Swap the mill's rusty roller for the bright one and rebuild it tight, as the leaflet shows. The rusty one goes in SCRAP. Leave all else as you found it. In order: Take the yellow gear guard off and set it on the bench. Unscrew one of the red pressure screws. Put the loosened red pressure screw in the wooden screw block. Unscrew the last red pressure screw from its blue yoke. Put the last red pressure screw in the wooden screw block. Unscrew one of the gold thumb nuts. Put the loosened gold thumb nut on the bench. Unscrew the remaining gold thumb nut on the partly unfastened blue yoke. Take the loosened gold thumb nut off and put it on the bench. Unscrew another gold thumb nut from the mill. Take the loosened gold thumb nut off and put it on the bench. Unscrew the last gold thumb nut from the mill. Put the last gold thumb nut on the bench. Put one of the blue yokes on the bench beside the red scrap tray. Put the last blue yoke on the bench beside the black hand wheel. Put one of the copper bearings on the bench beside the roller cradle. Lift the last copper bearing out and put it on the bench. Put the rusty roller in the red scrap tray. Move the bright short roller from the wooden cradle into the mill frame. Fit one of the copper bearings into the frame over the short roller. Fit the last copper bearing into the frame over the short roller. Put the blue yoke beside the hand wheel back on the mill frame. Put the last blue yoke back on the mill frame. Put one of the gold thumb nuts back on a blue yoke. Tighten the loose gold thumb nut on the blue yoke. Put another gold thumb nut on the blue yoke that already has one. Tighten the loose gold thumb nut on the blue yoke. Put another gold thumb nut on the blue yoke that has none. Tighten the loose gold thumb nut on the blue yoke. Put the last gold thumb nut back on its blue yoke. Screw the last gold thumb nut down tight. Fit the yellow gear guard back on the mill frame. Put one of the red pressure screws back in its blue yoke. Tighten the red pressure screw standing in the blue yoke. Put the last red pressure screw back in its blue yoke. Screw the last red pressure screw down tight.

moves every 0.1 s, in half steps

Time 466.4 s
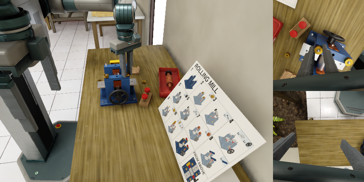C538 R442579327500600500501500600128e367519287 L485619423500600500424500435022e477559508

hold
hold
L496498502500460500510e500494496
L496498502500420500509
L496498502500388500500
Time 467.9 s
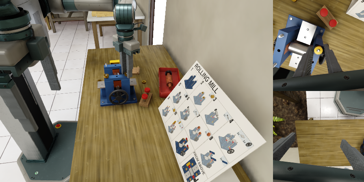C538 R442579327500600500501500600128e367519287 L485619424500600500564500423031e477559508

L496498502500498500481
hold
hold
hold
L497498501500504500500
L497498501500524500500
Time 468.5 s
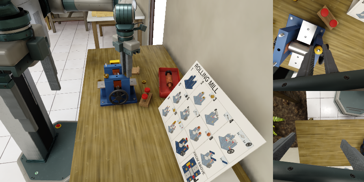C538 R442579327500600500501500600128e367519287 L485619424500600500564500423022e477559508

L497498501500548500500
L497498501500568500500
L497498501500574500500
L499498502500572500500
L499498502500568500500e500496496
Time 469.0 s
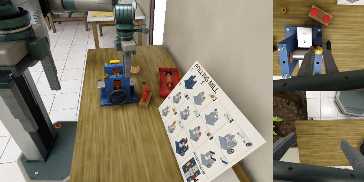C538 R442579327500600500501500600128e367519287 L485619424500600500528500404022e477559508

L499498502500564500500
L497498501500558500500
L497498501500542500500
hold
hold
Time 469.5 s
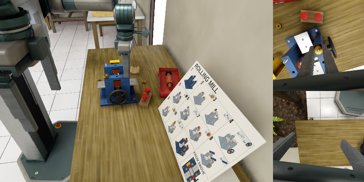C538 R442579327500600500501500600128e367519287 L485619424500600500493500400022e477558508

hold
hold
L497498501498512499500
L497498501498520499500
L497498501498520499500
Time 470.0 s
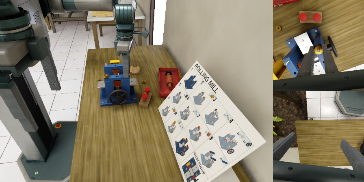C538 R442579327500600500501500600128e367519287 L485619424500600500488500401022e477558508

hold
hold
hold
hold
L497498501500504500511
hold
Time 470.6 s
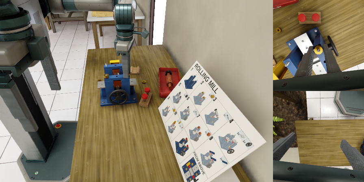C538 R442579327500600500501500600128e367519287 L485619423500600500484500401033e477558508

hold
hold
L500486504
L500468504
L508452509498478499500
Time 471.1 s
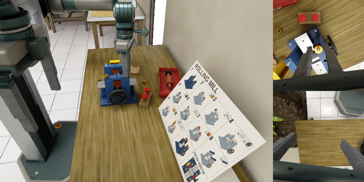C538 R442579327500600500501500600128e367519287 L485617424500600500483500402033e477558508

L526448519500440500500
L541462533500402500500e499474522
L552484542500376500500e498482527
L554506547500366500500
L550520549500362500500
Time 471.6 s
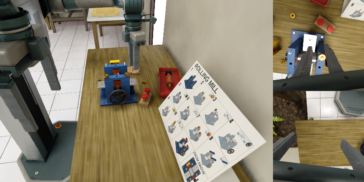C538 R442579327500600500501500600128e367520287 L493612429500600500544500410033e476553512

L545528551500362500500
L541534553500360500500
L537540556501360498500e498524540
L533544558501360498500e496522544
L528548560500362500500
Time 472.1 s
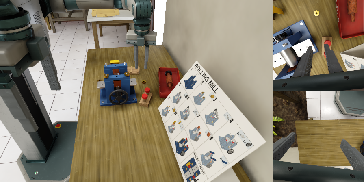C538 R442579327500600500501500600128e367520287 L502620441500600500600500497033e476557521

L526552563500362500500
L520556565500360500500
L517560567500360500500
L510566570500360500500e486540552
L508572571500362500500
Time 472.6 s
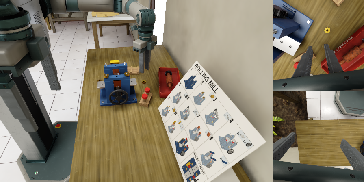C538 R442579327500600500501500600128e367520287 L506632454500600500558500582033e474565532

L503582571500366500500
L501592567500376500500
L497590554500402500500
L496578535500436500500
L496554519500466500500
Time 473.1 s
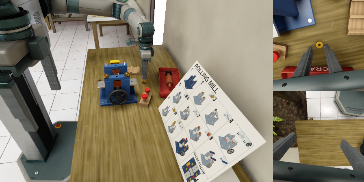C538 R442579327500600500501500600128e367520287 L507650465499600500489500599033e469576541

L498530508
hold
hold
hold
hold
L499514502
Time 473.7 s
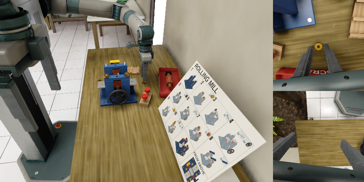C538 R442579327500600500501500600128e367520287 L507653466500600500486500599033e469579542

L499528502
L497540501
L497540501501500498500
L497528501
hold
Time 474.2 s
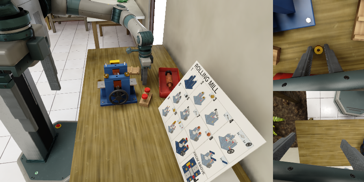C538 R442579327500600500501500600128e367520287 L506660466500600500486500599033e468583541

hold
hold
L499498502500500500479
hold
hold
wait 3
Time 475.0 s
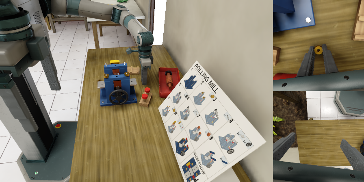C538 R442579327500600500501500600128e367520287 L507660466500600501486499599022e468583541

L499482502e503488499
L497464501e504474505
L497436501
L493414500500496500500
L489388496500490500500
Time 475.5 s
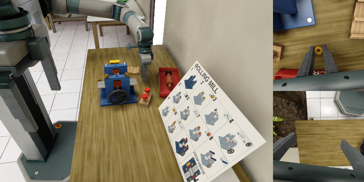C538 R442579327500600500501500600128e367520287 L506652465500600500485500599022e469578542

L482372492500482500500
L471364486499470502500
L462362478499458502500e511430488
L448368470499444502500e511430485
L436374463500430500500e512430475
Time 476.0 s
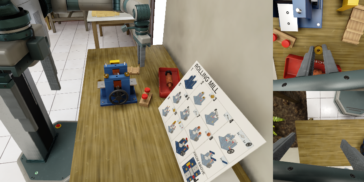C538 R442579327500600500501500600128e367519287 L501625462500600500463500593022e471565541

Re503498502 L422390455500414500500e512428470
L413408447500402500500e508400466
L413446447499400502500e505400468
L417482452499406502500e505428464
L440514468499432502500e504472477
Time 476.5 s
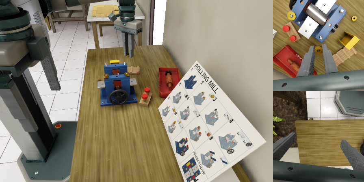C538 R442579327500600500501500600128e367519287 L486609452501600500419500558022e472547535

L466532483499462502500
L487528495
hold
hold
hold
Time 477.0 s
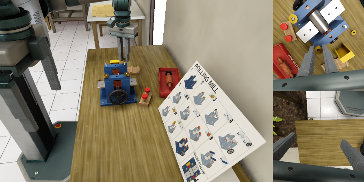C538 R442579327500600500501500600128e367519287 L481614449500600500407500538022e473547534

hold
hold
L498500503
L498502503
L498504503
L499506502500498500500
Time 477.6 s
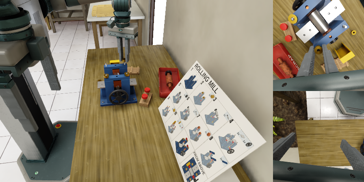C538 R442579327500600500501500600128e367519287 L481614449500600500408500538022e473548534

L499510502
L499512502
L499514502
L497514501
L496512502
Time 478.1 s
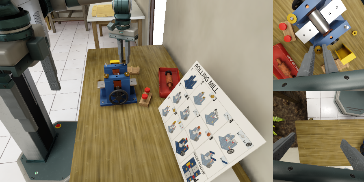C538 R442579327500600500501500600128e367519287 L481617449500600500407499537022e473549534

L496506502
hold
hold
L499500502498546499505
L499500502500590500500
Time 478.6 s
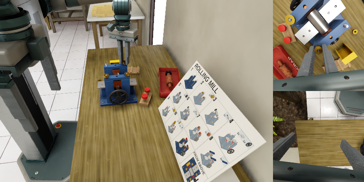C538 R442579327500600500501500600128e367519287 L481618449500600500412500547022e473550534

L499500502500626500500
L499500502500638500500
L499500502498642499500e500506500
L499500502500644500500
L499500502500644500500
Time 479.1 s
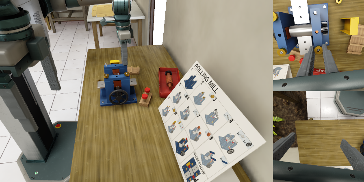C538 R442579327500600500501500600128e367520287 L481618449500600500488500599022e473552534

L499500502500644500500
L499500502500644500500
L499500502500644500500
L499500502500644500500e501508498
L499500502500642500500
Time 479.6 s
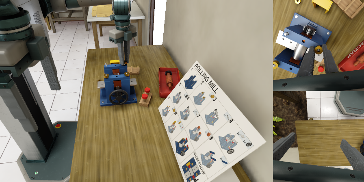C538 R442579327500600500501500600128e367519287 L481618449500600500578500562022e473554534

L499500502500642500500
L499500502500642500500
L497500501500644500500e500502500
L497500501500644500500
L497500501500644500500
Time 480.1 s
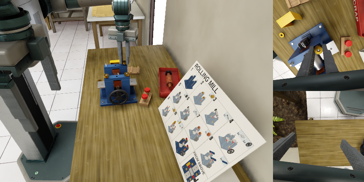C538 R442579327500600500501500600128e367520287 L481618449500600500597500477022e473554534

L497500501500642500500
L497500501500642500500
L497500501500642500500e501506498
L497500501500642500500
L497500501500644500500
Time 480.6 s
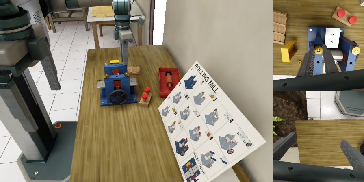C538 R442579327500600500501500600128e367519287 L481618449500600500523500403022e473556534

L497500501500644500500
L497500501500644500500
L497500501500642500500e501504498
L497500501500642500500
L497500501500642500500
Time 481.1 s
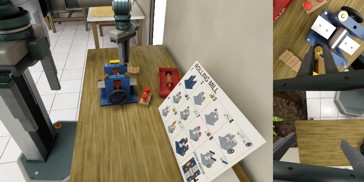C538 R442579327500600500501500600128e367519287 L481618449500600500430500429022e473556534

L496500502500636500500
L498500503500598500500
L498500503500554500500
L498500503500520500500
hold
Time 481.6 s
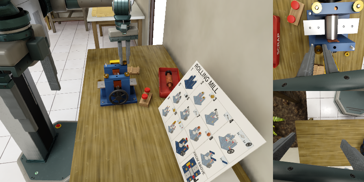C538 R442579327500600500501500600128e367519287 L481618449500600500403500474022e473557534

hold
hold
L499500502500454500510e501496498
L499498502500408500509
L499498502500370500500
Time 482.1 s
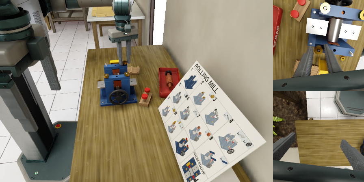C538 R442579327500600500501500600128e367519287 L481618449500600500414500448031e473557534

L497496501500358500500
Re503498502 L496498502500356500500e500494500
L496498502501354498500
L498498503501354498500
L499498502500354500500
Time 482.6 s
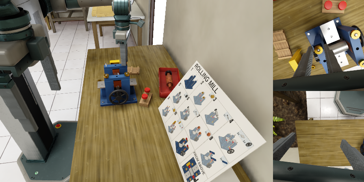C538 R442579327500600500501500600128e367519287 L481618449500600500500500400031e473556534

L499498502500354500500
L499498502500354500500e500494500
L497498501500354500500
L497498501500354500500
L496498502500354500500
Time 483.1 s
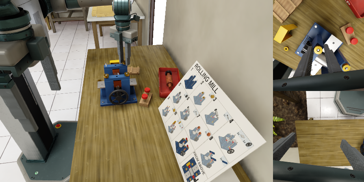C538 R442579327500600500501500600128e367519287 L481618449500600500586500448031e473555534

L498498503500354500500
L498498503500356500500e500494500
L499498502500356500500
L497498501500354500500
L497500501500354500500e500490496
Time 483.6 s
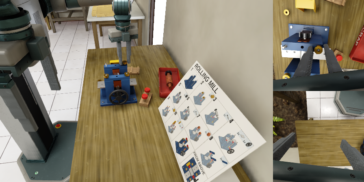C538 R442579327500600500501500600128e367519287 L481618449500600500593500537031e473554534

L497498501500354500500
L498498503500354500500
L498498503500354500500
L498498503500354500500
L499498502500354500500
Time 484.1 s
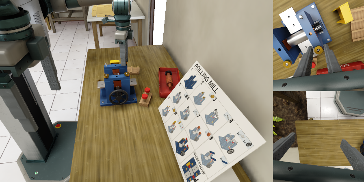C538 R442579327500600500501500600128e367520287 L481618449500600500506500600031e473552534

L497498501500354500500
L497498501500354500500e500488500
L496498502500360500500
L498498503500384500500
L498500503500416500500
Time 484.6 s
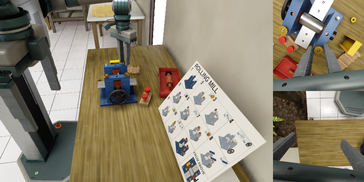C538 R442579327500600500501500600128e367519287 L481618449500600500422499563031e473550534

L499500502498450499500
hold
hold
L496498502500500500487
hold
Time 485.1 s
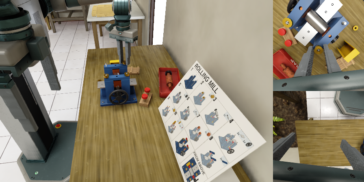C538 R442579327500600500501500600128e367519287 L481618449500600500413500550029e473550534

hold
L497498501500500500500
L497498501500508500500
L497498501500546500494
L497498501500592500500
L497498501500626500500
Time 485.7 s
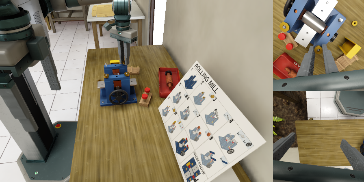C538 R442579327500600500501500600128e367519287 L481618449500600500420500560022e473551534

L497498501500642500500
L497498501500646500500e501506498
L499498502500648500500
L499498502500648500500
L499498502500648500500
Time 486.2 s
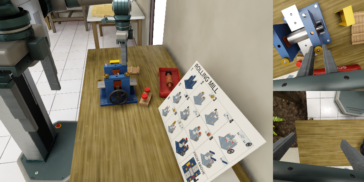C538 R442579327500600500501500600128e367519287 L481618449500600500518500598022e473553534

L499498502500648500500
L499498502500648500500e501506498
L497498501500648500500
L497498501500648500500
L497498501500648500500
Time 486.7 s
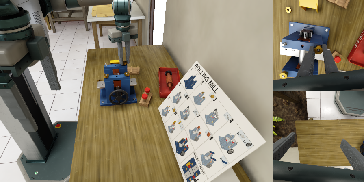C538 R442579327500600500501500600128e367519287 L481618449500600500594500534022e473554534

L499498502500648500500e500502500
L499498502500648500500
L499498502500648500500
L499498502500648500500
L499498502500648500500
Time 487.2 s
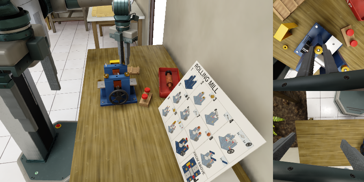C538 R442579327500600500501500600128e367520287 L481618449500600500577500436022e473555534

L499498502500648500500e501506498
L499498502500648500500
L499498502500648500500
L499498502500648500500e500502500
L499498502500648500500
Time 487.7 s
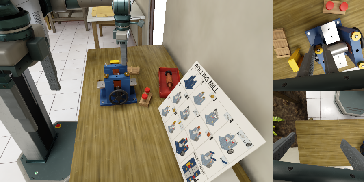C538 R442579327500600500501500600128e367519287 L481618449500600500483500401022e473556534

L499498502500648500500
L499498502500648500500
L499498502500640500500
L497498501500602500500
L497498501500558500500
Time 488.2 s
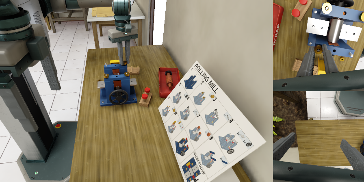C538 R442579327500600500501500600128e367519287 L481618449500600500409500459022e473557534

Le500496500
hold
hold
hold
L499498502500454500510
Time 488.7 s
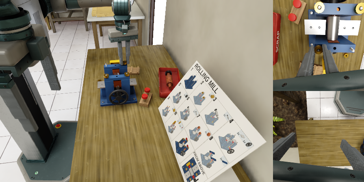C538 R442579327500600500501500600128e367519287 L481618449500600500405500468022e473557534

L499498502500408500509
L499498502500370500500
L496498502500358500500e500496500
L496498502500356500500
L498498503500354500500
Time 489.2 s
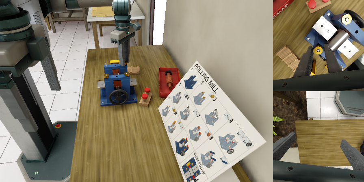C538 R442579327500600500501500600128e367519287 L481618449500600500456500410031e473556533

L499498502498354499500
L499500502498354499500e500498500
L497500501500354500500
L496500502500354500500
L496498502500354500500e500496500
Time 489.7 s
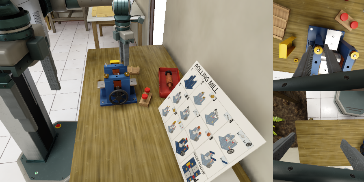C538 R442579327500600500501500600128e367519287 L481618449500600500554500416031e473556534

L498498503500354500500
L499498502500354500500
L499498502500354500500e500492500
L497498501500356500500
L496498502500356500500
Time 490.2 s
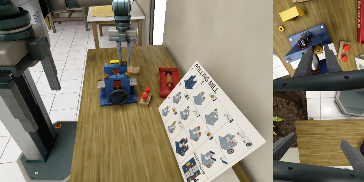C538 R442579327500600500501500600128e367519287 L481618449500600500600500503031e473554534

L496498502500356500500
L499498502500354500500
L499498502500354500500e500490500
L499498502500354500500
L499498502500354500500
